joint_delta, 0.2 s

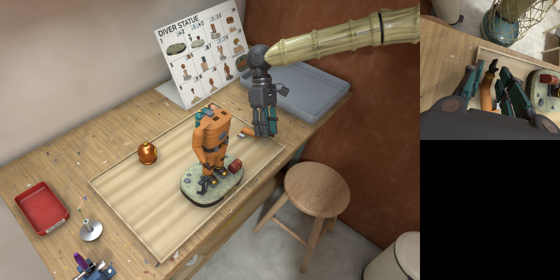R joints 114 46 45 88 137 83 -156, 712 -322 55, -47 25 -84, 8 97 24, 34. Torso joints 570. Base. Camera 373 309 725, 47 -50 -73, -71 -71 3

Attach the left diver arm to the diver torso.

R500501500502500498500500
